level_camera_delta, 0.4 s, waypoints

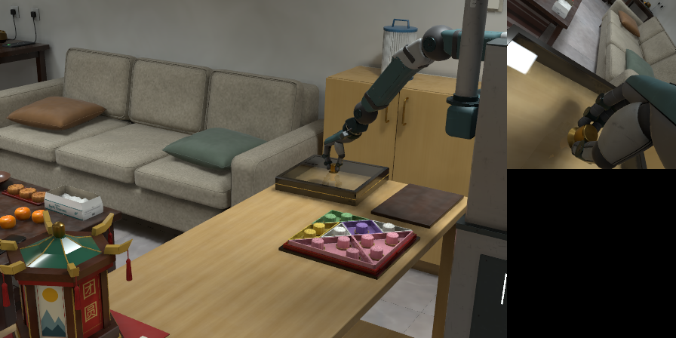R 278 763 2215, 0 100 -1, -62 1 78, 16, tips 15 30 124, 24 60 126, 7 61 125. Base. Camera 834, 0 33 94, 100 -1 0

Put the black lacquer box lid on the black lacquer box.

R524451476500501500485t502520493i498489496m499490496 B500500500
